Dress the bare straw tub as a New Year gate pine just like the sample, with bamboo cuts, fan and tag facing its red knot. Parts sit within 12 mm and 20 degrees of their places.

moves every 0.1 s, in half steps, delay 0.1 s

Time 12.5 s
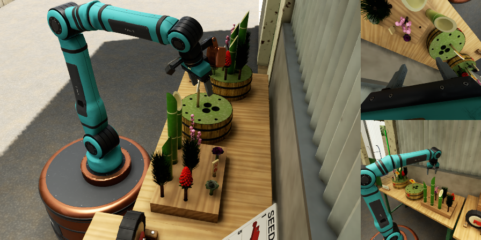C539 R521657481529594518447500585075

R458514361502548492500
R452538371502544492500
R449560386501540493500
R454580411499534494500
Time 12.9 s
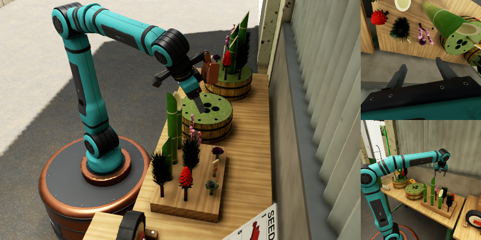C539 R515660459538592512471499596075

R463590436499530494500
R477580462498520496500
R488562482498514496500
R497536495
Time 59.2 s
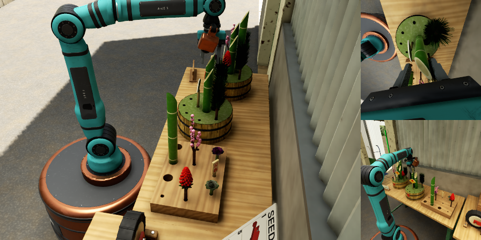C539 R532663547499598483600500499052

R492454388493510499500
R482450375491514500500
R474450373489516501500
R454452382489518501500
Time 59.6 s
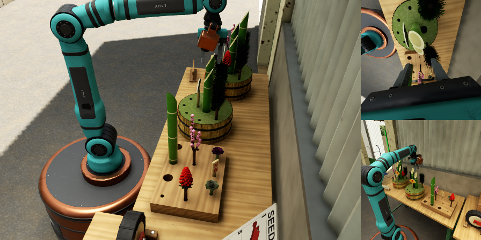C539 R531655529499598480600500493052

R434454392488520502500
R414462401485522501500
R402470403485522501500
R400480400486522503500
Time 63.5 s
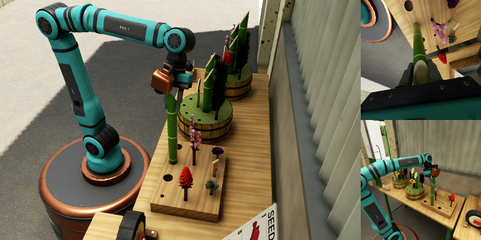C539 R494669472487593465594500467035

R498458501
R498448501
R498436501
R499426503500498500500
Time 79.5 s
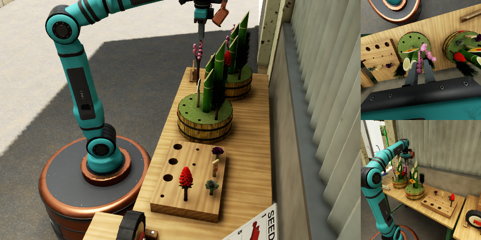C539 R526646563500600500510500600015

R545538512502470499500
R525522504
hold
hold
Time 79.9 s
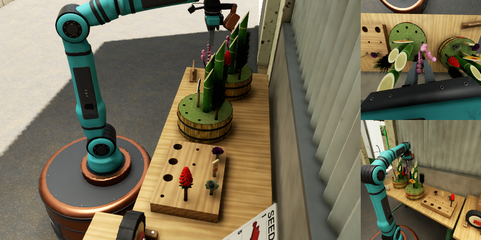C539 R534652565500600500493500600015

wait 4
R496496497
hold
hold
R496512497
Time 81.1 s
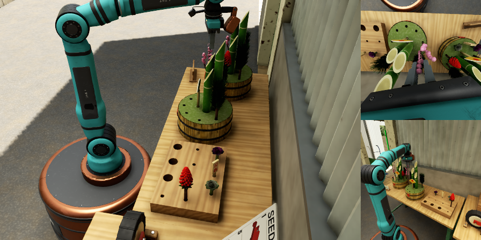C539 R534656564500600500493500600015

R497536499
R497538499
R497542499
R497548499
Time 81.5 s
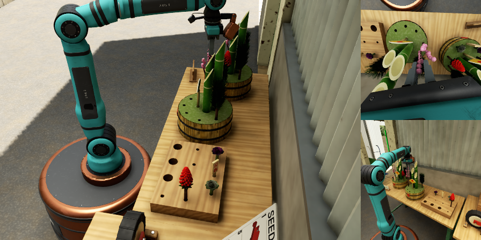C539 R533663564500600501493499600016

R497546499
R498538501
R497526499
R497514499
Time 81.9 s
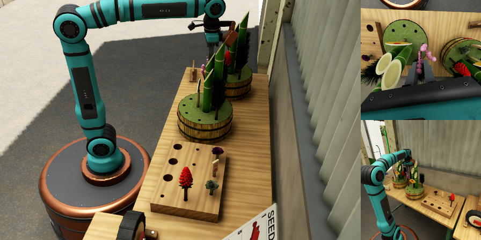C539 R533670564500600501493499600015

hold
hold
R497498499498500501500
hold
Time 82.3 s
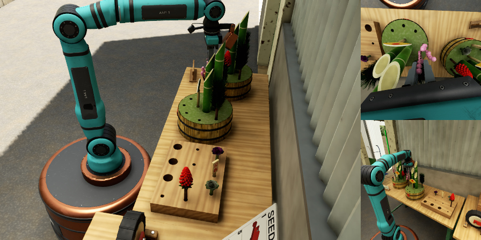C539 R533671564500600501493499600015

hold
hold
R499498498500500500520
hold
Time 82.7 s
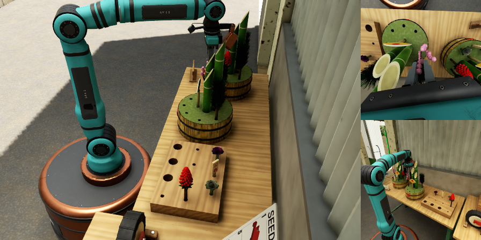C539 R533671564500600500493500600018

hold
hold
hold
hold
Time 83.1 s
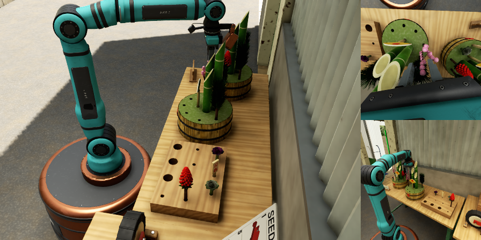C539 R533671564500600500493500600035

hold
R498482501
R496464500
R492438502501500497500
R483420502500502496500
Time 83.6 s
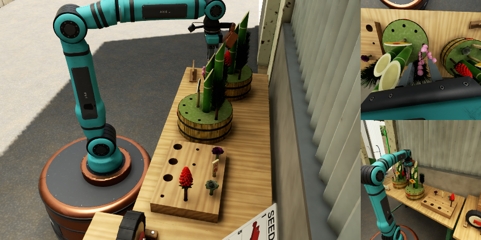C539 R533668564500600500493500600035

R465414503501506493500
R447420499500508491500
R429440491500510488500
R421462480500510487500
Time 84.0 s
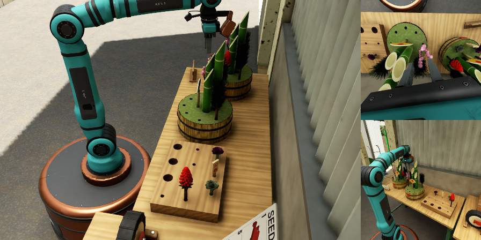C539 R528656565504600500496500600035

R419490460500512487500
R424512439500512484505
R436538416499516482500
R451554397498518480513
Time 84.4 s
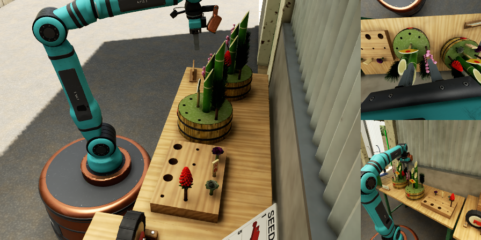C539 R516654558512599500502500600041

R470566387497520479500
R487570380496520477509
R502574378496520475500
R513574377495522473505
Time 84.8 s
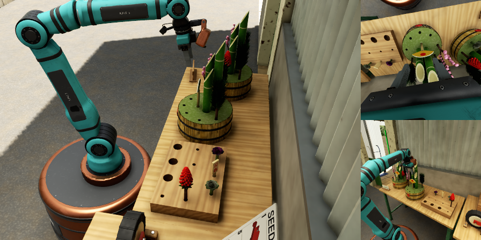C539 R511665540523597498513499599060

R523576378495522473500
R529574377492522473500
R534576379490522474500
R540576380490522474500
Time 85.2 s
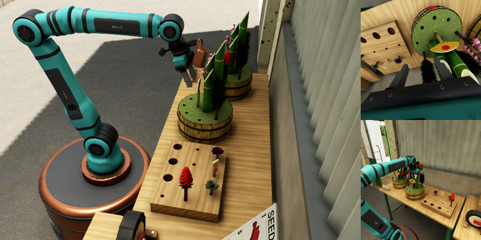C539 R515677521537593492525499597065

R543576383491522475500
R549578385491520475500
R552578387490520478500
R554580391489518479500
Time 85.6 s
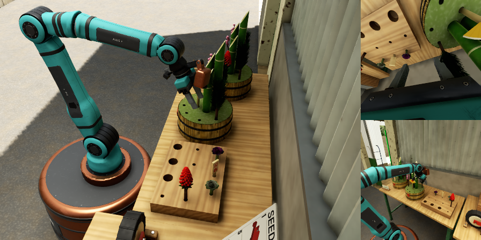C539 R522690502547586483536499593065

R556584394489518481500
R557586400490516482500
R557584412492514486500
R551580427493512488500
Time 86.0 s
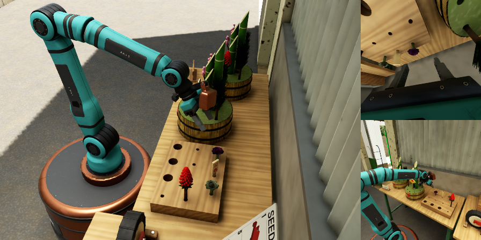C539 R531703485554580474545500590065

R541566450
R527550470496506493500
R513528486
hold
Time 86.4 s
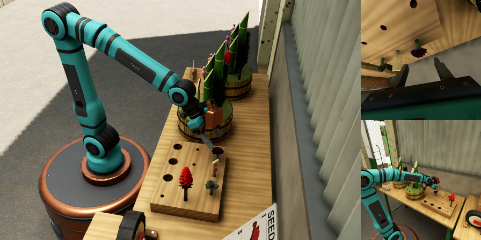C539 R537714477556577469549500587065

hold
R500498500
hold
hold
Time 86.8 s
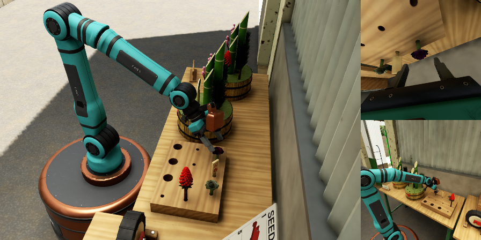C539 R538715476556577469549500587065

hold
hold
R499496503
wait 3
R502508499
R505520497
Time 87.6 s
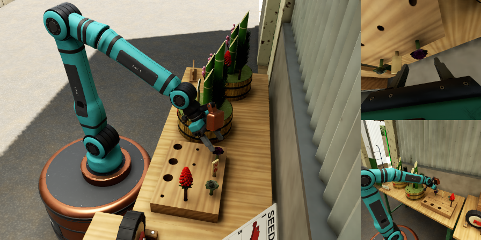C539 R538715477556577469549500587065

R511538494
R514550492498498501496
R516552491
R514548492
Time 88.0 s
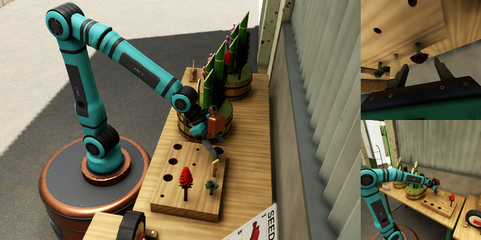C539 R540721476556576469549500587061

R511536494500500500496
R507526496
R504514498500500500497
hold
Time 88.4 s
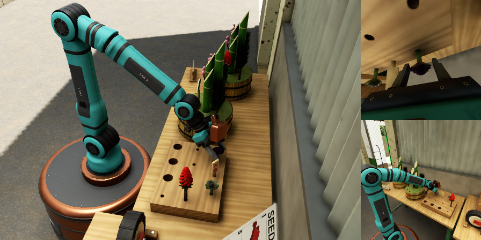C539 R542728475556577469548500588054

hold
R498498501500500500496
hold
R498498501500500500496
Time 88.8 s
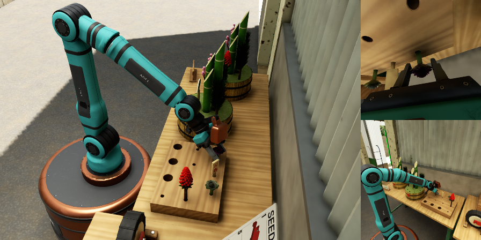C539 R542728474556577469548500588050

hold
R498496501500500500496
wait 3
R500488500
R498476501
R498458501
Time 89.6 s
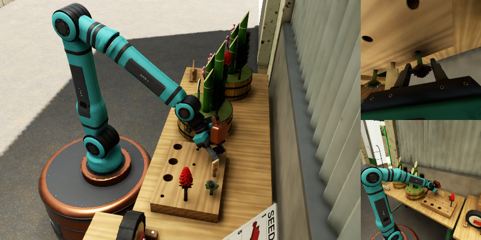C539 R542728474556577469548500588049

R498446501
R498434501
R497428504
R490420519
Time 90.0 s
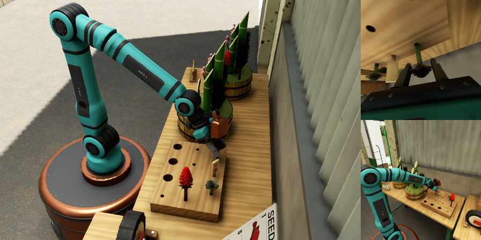C539 R542718474556577469548500588049

R480414538
R465406565
R453404580500502500500
R441406596502504499500
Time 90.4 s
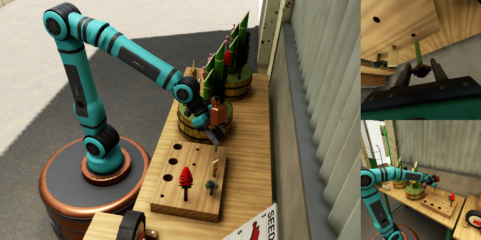C539 R539706481556577469548501588049

R435412602502506499500
R431418608502508499500
R431426611500508500500
R430432613500510500500
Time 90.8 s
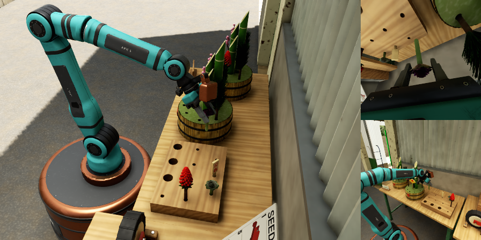C539 R529692497555577467551500586049

R430440618500510500500
R433446623500510500500
R437454628503510501500
R449462628503510501500
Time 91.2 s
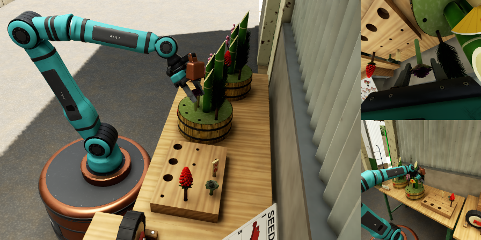C539 R518682516553576463556501583049

R459472629503510501500
R476484632501510502500
R492496636501508502500
R509514629501508502500
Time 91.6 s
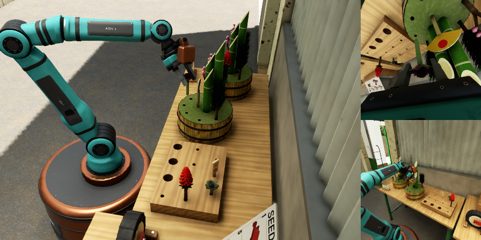C539 R511678537551576460561500579049

R521534618501506502500
R528556594500506500500
R528574569
R521576543502504499500
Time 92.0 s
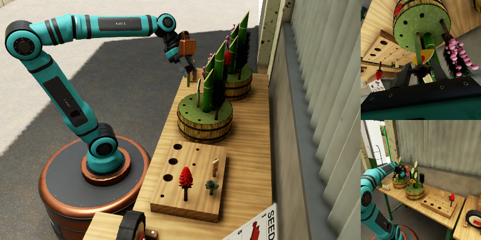C539 R514683555549576458564500577049

R511566524
R503542510
hold
hold
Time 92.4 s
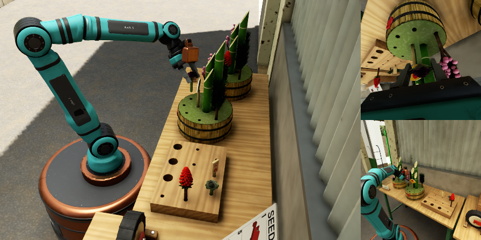C539 R517693559549576458565500576049

hold
hold
R497512499
R497524499501498502500
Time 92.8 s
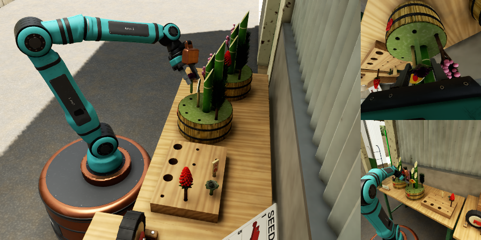C539 R517694559549577458565500576049

R497536499
R497540499
R497538499
R497536499
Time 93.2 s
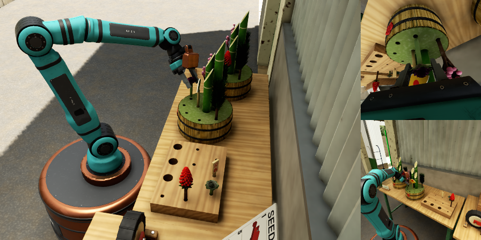C539 R516700559549577459565500576049

R497538499
R497544499
R498546501
R498546501
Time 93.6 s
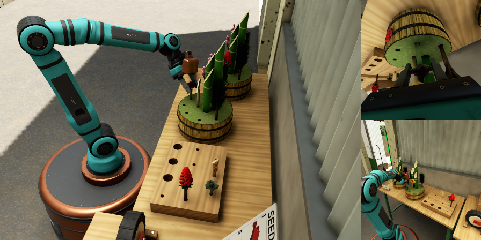C539 R516708559549577459565500576049

R498538501
R497528499
hold
R497506499
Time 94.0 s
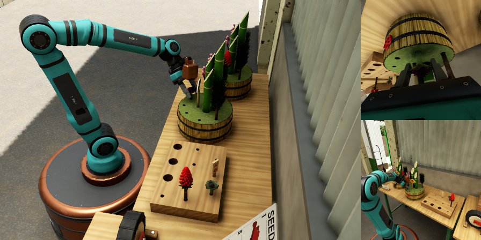C539 R516713559549577459565500576049

hold
hold
R498498501500500500516
hold
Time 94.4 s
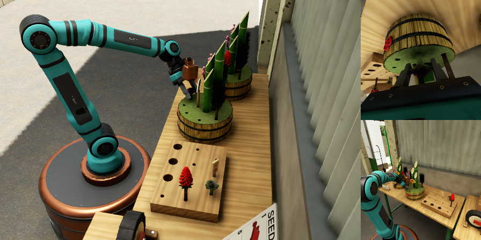C539 R516713559549577459565500576061

hold
hold
hold
hold
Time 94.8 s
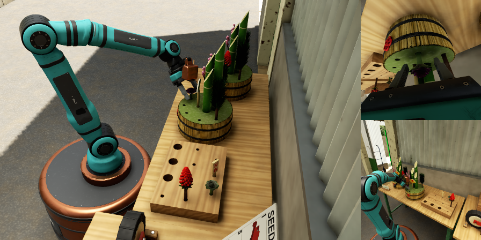C539 R516713559549577459565500576065

hold
R495484503
R489466506
R477438512
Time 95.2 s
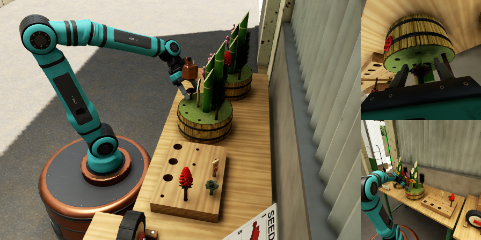C539 R516712559549577459565500576065

R465420515
R452414508
R445422491
R446442463501502502500
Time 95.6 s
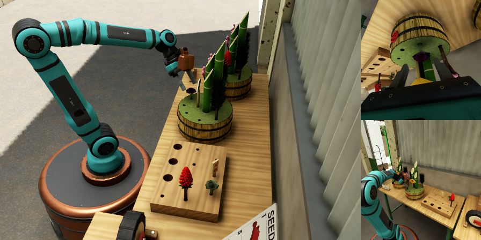C539 R510699561549577459565500576065

R449458436501504502500
R463472406502508504500
R476482381502510504500
R491490366502512504500
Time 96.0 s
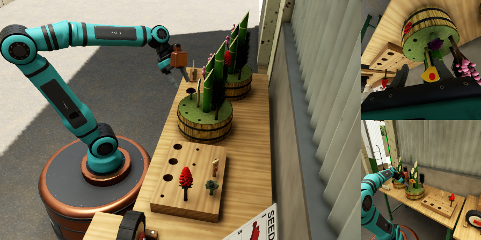C539 R503694548546578458567500574065

R502494362502512504500
R511498362502514504500
R518498362505514504500
R526500360505516504500
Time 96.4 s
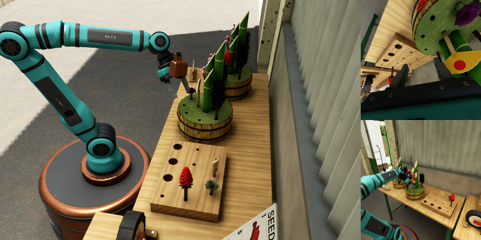C539 R504693526541580457572500569065

R530500358505516504500
R534504358503518505500
R534504358503518505500
R537506359505518504500
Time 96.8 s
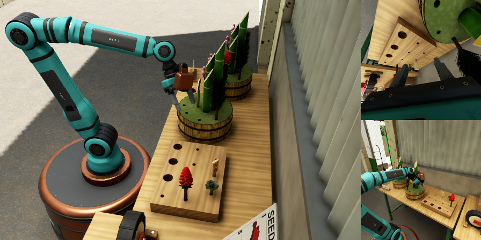C539 R509694504535583457578500563065

R539508358505518504500
R541510357504518503500
R542514359505518504500
R540516360504516503500
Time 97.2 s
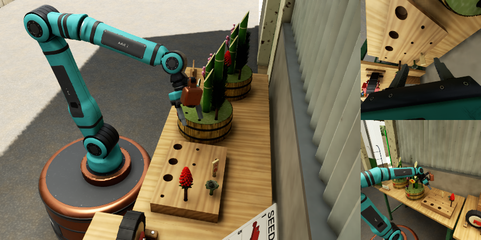C539 R516695481529585456584500555065

R541520362505516504500
R541524362504516503500
R541530362504514503500
R540540364504512503500
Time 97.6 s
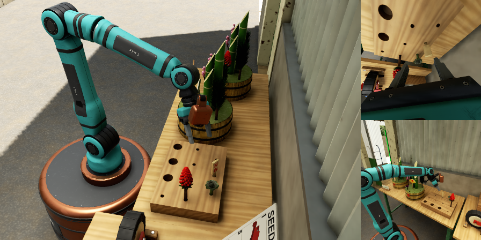C539 R523699459523587457588500548065

R536550369504512503500
R533560384
R526566402500506500500
R517564431500504500500
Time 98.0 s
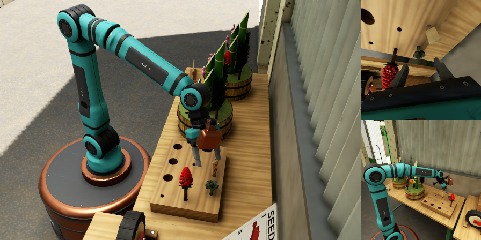C539 R528708439520588458590500543065

R511552458
R505532479
R501516493
hold
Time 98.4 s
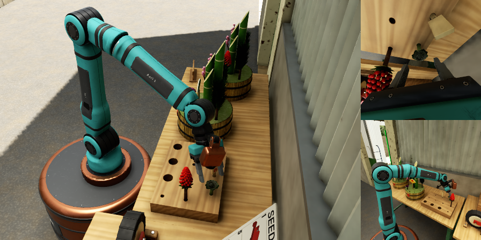C539 R530715433520589458591500542065

hold
hold
R500506500
R504518498
R505536493
